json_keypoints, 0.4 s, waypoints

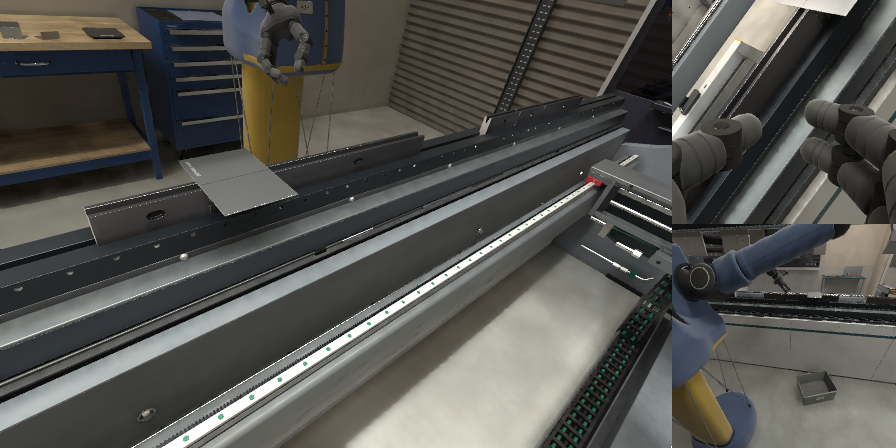R 683 -467 1185, 77 -27 -58, -62 -54 -57, 29, tips 0 -28 176, 15 24 178, -15 24 178. Camera 1450 -978 1421, -57 57 -60, 62 77 14
{"arm": {"points": [591.4, -434.4, 1254.6, 698.7, -453.5, 1198.7, 668.3, -480.2, 1171.0], "thumb": [0.0, -27.7, 176.4], "index": [15.2, 23.9, 178.1], "middle": [-15.2, 23.9, 178.1]}}

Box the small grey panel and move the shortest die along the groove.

{"arm": {"points": [599.2, -585.8, 1210.1, 712.8, -602.3, 1167.0, 685.1, -613.8, 1127.3], "thumb": [0.0, -27.0, 176.3], "index": [15.2, 25.2, 178.5], "middle": [-15.2, 25.2, 178.5]}}
